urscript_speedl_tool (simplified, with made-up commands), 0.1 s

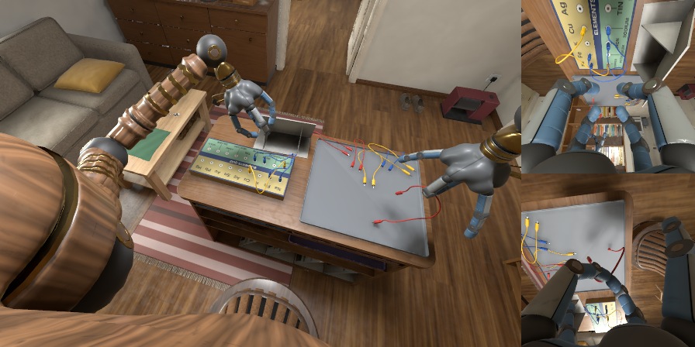R 480 541 293, -6 100 0, -93 -6 -37, 0, tips 0 -7 165, 123 0 174, 0 8 166, -123 0 174. L 5 559 570, 49 85 -16, -35 37 86, 51, tips 0 35 179, 35 0 179, 0 -35 179, -35 0 179. Base. Camera 810, 0 83 55, 100 0 0

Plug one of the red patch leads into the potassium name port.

right: speedl(in_tool([-0.030, 0.068, -0.225, -0.07, -0.04, 0.24]), a=5)
right: rq_move(254)
right: set_thumb([0.000, 0.000, 0.000])
right: set_index([0.000, 0.000, 0.000])
right: set_middle([0.000, 0.000, 0.000])
right: set_ring([0.000, 0.000, 0.000])
left: speedl(in_tool([0.000, 0.000, 0.000, 0.00, 0.00, 0.00]), a=5)
left: rq_move(189)
left: set_thumb([0.000, 0.000, 0.000])
left: set_index([0.000, 0.000, 0.000])
left: set_middle([0.000, 0.000, 0.000])
left: set_ring([0.000, 0.000, 0.000])
set_base([0.000, 0.000, 0.00])
